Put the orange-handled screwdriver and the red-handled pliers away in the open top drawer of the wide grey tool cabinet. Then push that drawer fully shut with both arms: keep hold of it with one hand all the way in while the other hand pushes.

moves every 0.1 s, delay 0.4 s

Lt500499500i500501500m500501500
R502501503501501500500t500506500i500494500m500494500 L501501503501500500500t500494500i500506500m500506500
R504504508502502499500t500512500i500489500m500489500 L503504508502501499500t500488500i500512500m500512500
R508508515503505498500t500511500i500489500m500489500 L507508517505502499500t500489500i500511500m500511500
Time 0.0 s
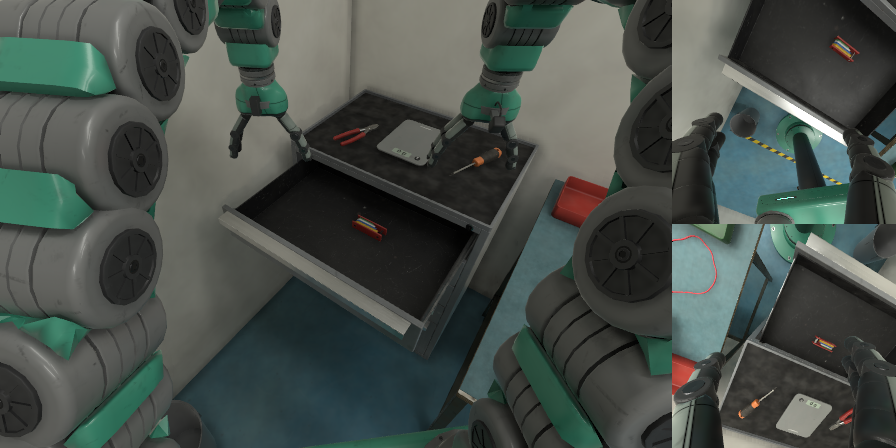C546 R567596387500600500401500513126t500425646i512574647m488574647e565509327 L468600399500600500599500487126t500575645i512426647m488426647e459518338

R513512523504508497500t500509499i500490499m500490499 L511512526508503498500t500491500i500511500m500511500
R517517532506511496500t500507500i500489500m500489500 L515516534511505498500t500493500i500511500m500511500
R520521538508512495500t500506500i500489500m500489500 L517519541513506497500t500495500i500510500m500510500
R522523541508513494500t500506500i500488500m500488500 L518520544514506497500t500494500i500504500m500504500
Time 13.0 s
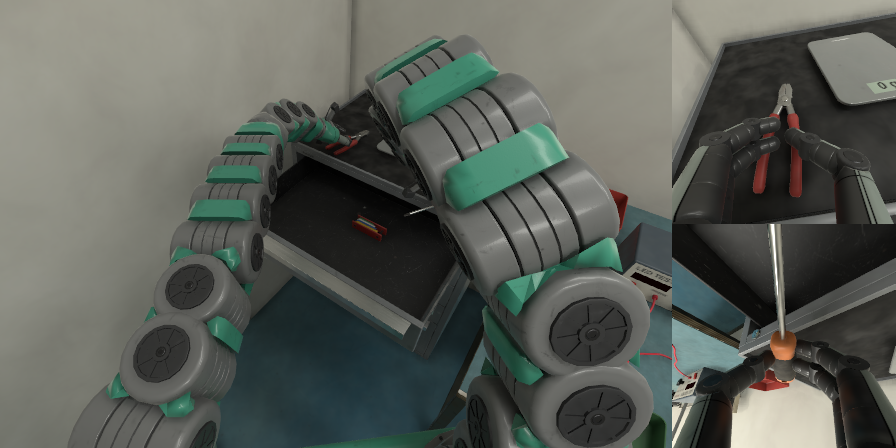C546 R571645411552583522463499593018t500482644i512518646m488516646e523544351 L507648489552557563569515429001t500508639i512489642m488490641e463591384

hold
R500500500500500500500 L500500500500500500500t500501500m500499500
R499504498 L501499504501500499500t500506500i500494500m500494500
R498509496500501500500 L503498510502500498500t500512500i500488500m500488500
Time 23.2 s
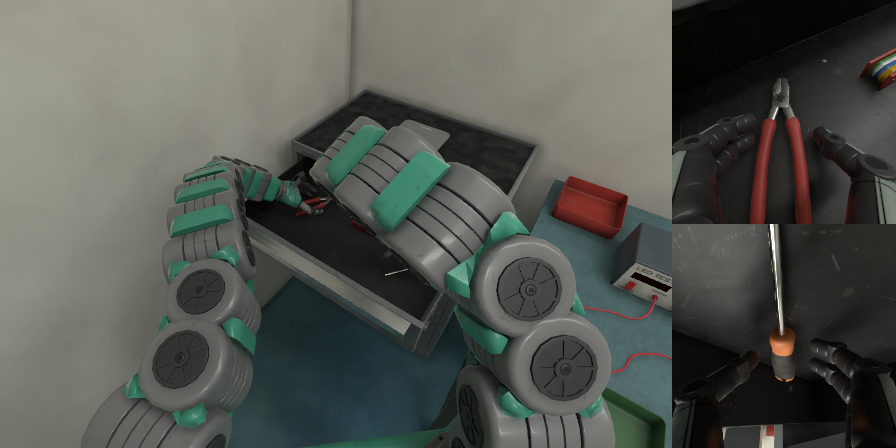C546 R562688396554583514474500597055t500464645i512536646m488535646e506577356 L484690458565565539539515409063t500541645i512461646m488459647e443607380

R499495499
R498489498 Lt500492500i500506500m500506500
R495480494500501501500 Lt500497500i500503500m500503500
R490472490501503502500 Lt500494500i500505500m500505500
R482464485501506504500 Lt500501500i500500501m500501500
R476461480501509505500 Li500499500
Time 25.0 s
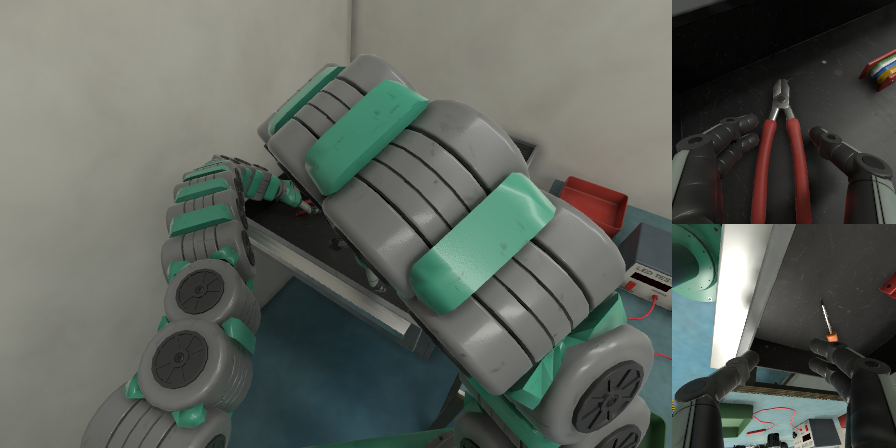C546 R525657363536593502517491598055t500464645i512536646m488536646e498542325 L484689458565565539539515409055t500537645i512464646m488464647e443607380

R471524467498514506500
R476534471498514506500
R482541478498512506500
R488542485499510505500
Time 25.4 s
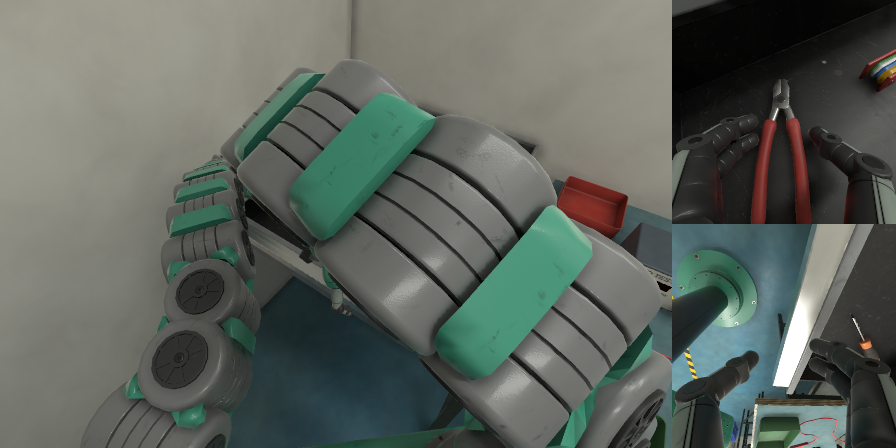C546 R509656348526596497537493593055t500464645i512536646m488536646e493538313 L484689458565565539539515409055t500537645i512464646m488464647e443607380

R495538491499508504500 L499496499
R499530496500506503500 L498490498
R500518500 L495480495498498498500
L491470491496496496500
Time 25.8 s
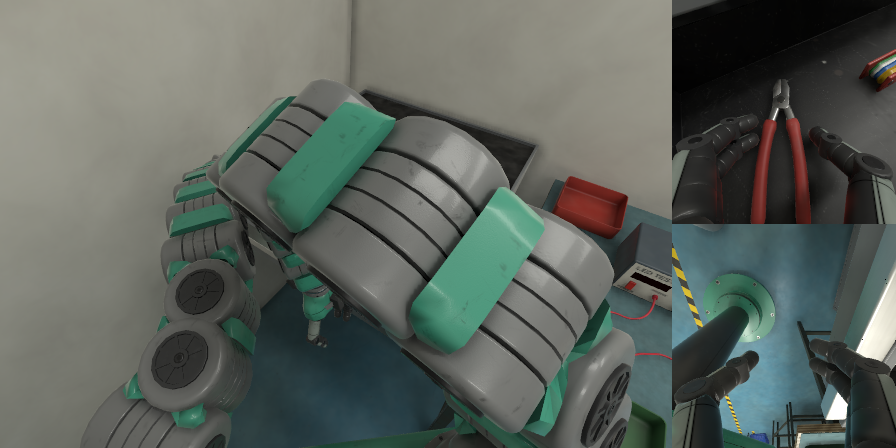C546 R499671337518598491553498584055t500464645i512536646m488536646e488544314 L484689458565565539539515409055t500537645i512464646m488464647e443607380

L486462485493492493500
L482457479490489489500
R500500500500500500500 L476458474487486485500
L473463469484485483500
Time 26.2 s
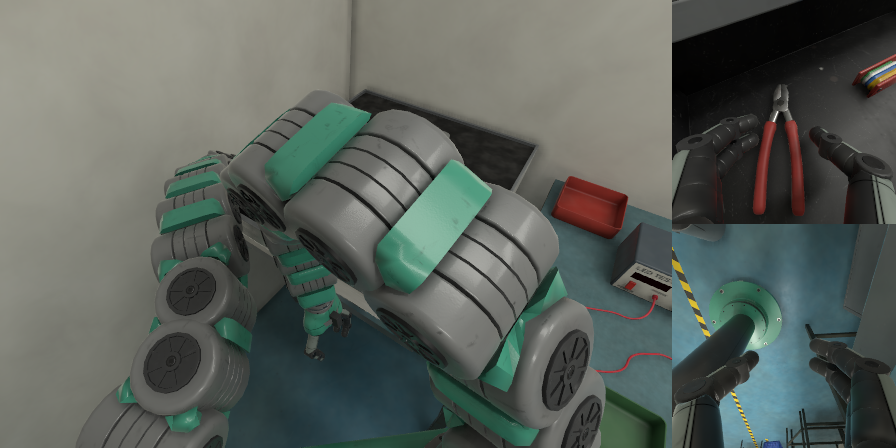C546 R498682335514598490559500581055t500464645i512536646m488536646e487553322 L483684457565565539541513410055t500537645i512464646m488464647e441602379

L470468467483485482500
L467474465483486482500
L465482461482487481500
L463485459482487481500
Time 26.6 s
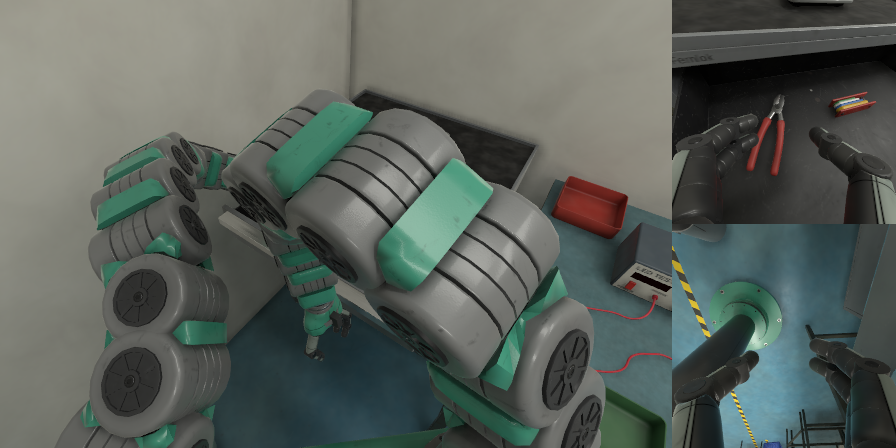C546 R498682335514598490559500581055t500464645i512536646m488536646e487553322 L475667448568559543558493419055t500537645i512464646m488464647e428587371

L462489457481487480500
L462490457481488480500
L462489457481488480500
L462490457481488481500
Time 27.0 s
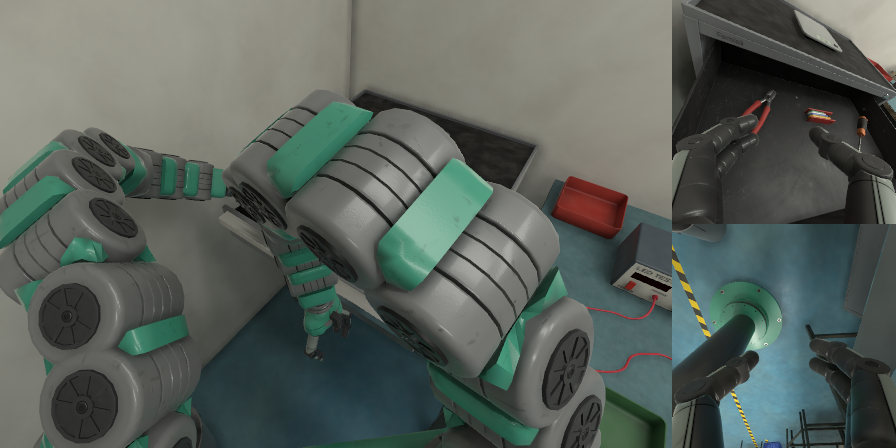C546 R498682335514598490559500581055t500464645i512536646m488536646e488553322 L462657432573551545567459438055t500537645i512464646m488464647e409578357

L463496459481488481500
L467504462481488480500
L472516468482489480500
L478528476482491480500
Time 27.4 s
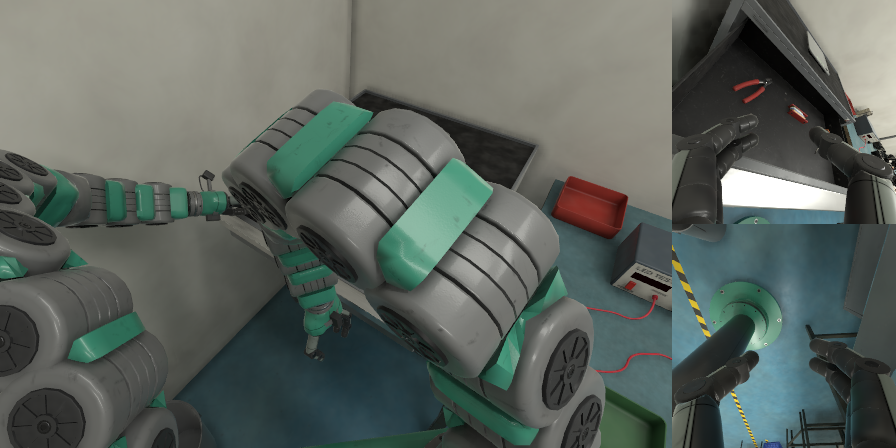C546 R498682335514598490559500581055t500464645i512536646m488536646e488553322 L447652414577542548561429465055t500537645i512464646m488464647e388576341

L488536485484493482500
L495537494487494486500
L501530500491496491500
L503520504494498494500
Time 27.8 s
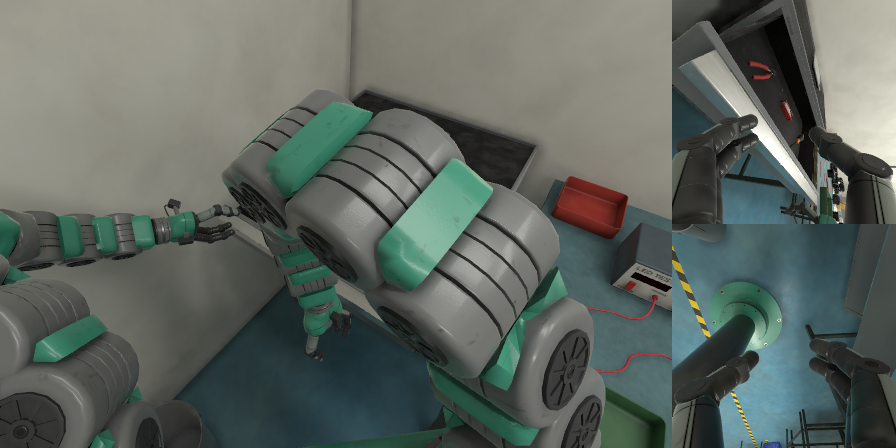C546 R498682335514598490559500581055t500464645i512536646m488536646e488553322 L434655400578534552542409495055t500537645i512464646m488464647e372581326

L502510504
L500505502499499500500
hold
hold
